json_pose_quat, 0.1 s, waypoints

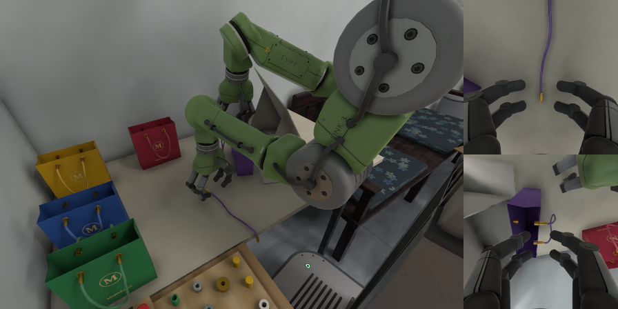R 440 62 189, 26 -15 -95, 46 89 -1, 31, tips 18 -24 147, 18 23 147, -18 23 147, -18 -23 147. L 383 203 26, -1 0 -100, -3 100 0, 43, tips 18 30 130, 18 -30 130, -18 -30 130, -18 29 130. Base. Camera -17 477 509, 60 -54 -59, -67 -74 -2
{"right": {"position": [0.440, 0.062, 0.189], "rotation": [0.148, 0.235, 0.960, -0.041], "gripper": 0.031, "thumb": [0.018, -0.024, 0.147], "index": [0.018, 0.023, 0.147], "middle": [-0.018, 0.023, 0.147], "ring": [-0.018, -0.023, 0.147]}, "left": {"position": [0.383, 0.203, 0.026], "rotation": [0.004, 0.016, -1.000, -0.001], "gripper": 0.043, "thumb": [0.018, 0.030, 0.130], "index": [0.018, -0.030, 0.130], "middle": [-0.018, -0.030, 0.130], "ring": [-0.018, 0.029, 0.130]}, "base": [0.000, 0.000, 0.000]}

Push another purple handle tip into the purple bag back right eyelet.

{"right": {"position": [0.436, 0.064, 0.183], "rotation": [0.146, 0.285, 0.946, -0.049], "thumb": [0.018, -0.025, 0.147], "ring": [-0.018, -0.022, 0.146]}, "left": {"rotation": [0.003, 0.010, -1.000, 0.000], "gripper": 0.044, "thumb": [0.018, 0.031, 0.131], "middle": [-0.018, -0.031, 0.130], "ring": [-0.018, 0.030, 0.130]}, "base": [-0.001, 0.000, 0.000]}
